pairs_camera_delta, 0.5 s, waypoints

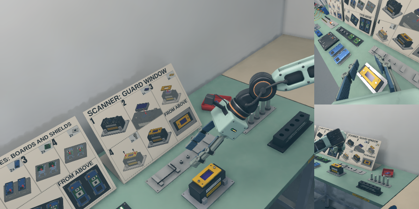R 113 147 839, -58 69 43, -8 -57 82, 60. Camera 793, -16 -80 -57

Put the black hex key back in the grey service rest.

position x=+6 y=+2 z=-5 rotation rx=+0.2 ry=+1.2 rz=+0.9
